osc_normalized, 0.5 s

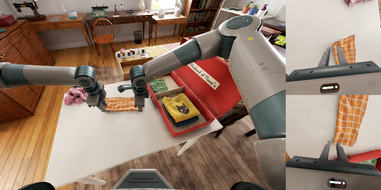R 508 16 54, 11 0 -99, 99 0 11, 26. L 508 233 53, 11 0 -99, 99 0 11, 28. Base. Head 0 48. Camera 134 2 585, 67 0 -75, 0 -100 0

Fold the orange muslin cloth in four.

[0.000, 0.001, 0.018, -0.001, 0.016, 0.000, 0.59, 0.000, -0.003, 0.018, -0.003, 0.013, -0.001, 0.56, 0.000, 0.000, 0.000, 0.000, 0.000]
